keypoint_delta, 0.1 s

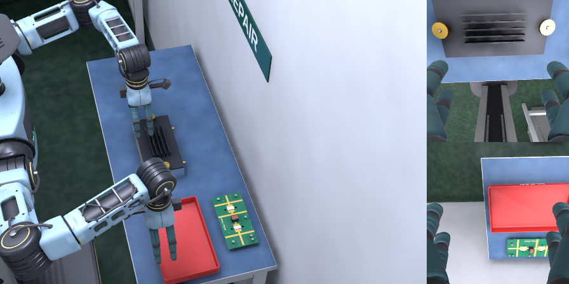R -85 1328 824, 0 100 0, -26 0 96, 112, tips 19 -66 131, 19 66 131, -19 66 131, -19 -66 131. L -163 1372 1235, 1 100 -4, 24 -4 -97, 104, tips 19 60 131, 19 -61 131, -19 -61 131, -19 61 131. Base. Camera 2349, 2 77 64, 100 -3 0

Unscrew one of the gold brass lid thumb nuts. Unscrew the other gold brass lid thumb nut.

R500500500 L506513529496495509511503472t500489500i500511500m500511500r500489500 B500500500
